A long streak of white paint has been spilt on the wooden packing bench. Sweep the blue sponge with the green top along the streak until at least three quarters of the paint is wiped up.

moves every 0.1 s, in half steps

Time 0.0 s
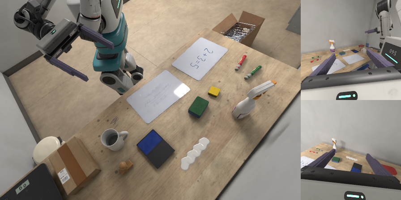C559 R448584336584531455451504413128e444536414 L494605488506507400403477493128e444644595

hold
R507510494
R517526485500498500500
R531546475502494499500
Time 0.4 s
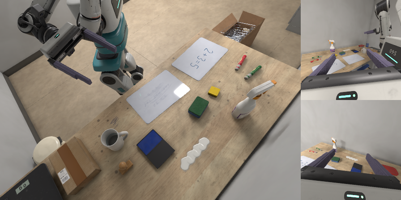C559 R451588334584531456452504412128e444536412 L494605488506507400403477493128e444644595

R543564468502494499500
R553576467502494501500
R561582471503494503500
R564584477501496504500
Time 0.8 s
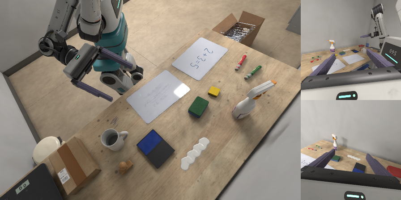C559 R463604328586533461457506410128e448539400 L494605488506507400403477493128e444644595

R565584481501498504500
R569584488503498505500e534528470
R571582494504498507500e539530481
R573580501505500509500e547532496
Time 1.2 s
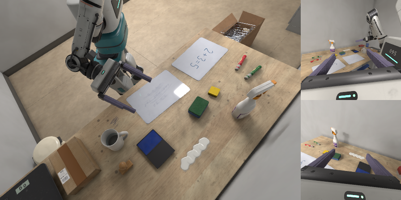C559 R478622325585538463458506409128e455545393 L494604488506507400403477493128e444644595

R576578507503502512500e551534511
R578576512503504512500e553534527
R579572518506506513500e551538542
R581568524506506515500e549534559
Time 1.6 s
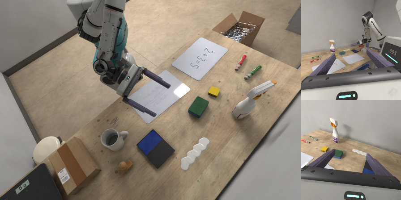C559 R495639328580546462455505411128e466553398 L494605487506507400403477493128e444644595

R582564528506508515500e543534569
R583560532507510517500e536532580
R582558536507510519500e527528586
R581550541507512519500e514522583
